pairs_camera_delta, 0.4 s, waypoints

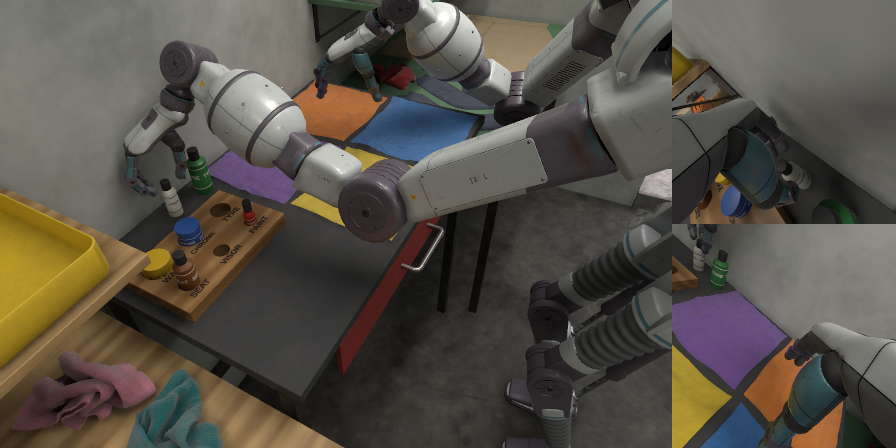R 31 -322 1201, 7 73 68, -95 -16 27, 119, tips 21 -14 152, 30 130 154, 6 130 155. L -365 -98 1039, 7 72 69, 82 -43 37, 48, tips 21 -24 153, 30 -92 154, 6 -92 154. Base. Camera 1560, -7 -73 -68

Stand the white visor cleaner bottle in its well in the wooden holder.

L: position x=+1 y=+23 z=+22 grip=-1 thumb thumb_x=+0 thumb_y=-1 thumb_z=-1 index index_x=+0 index_y=+0 index_z=+0 middle middle_x=+0 middle_y=+0 middle_z=+0
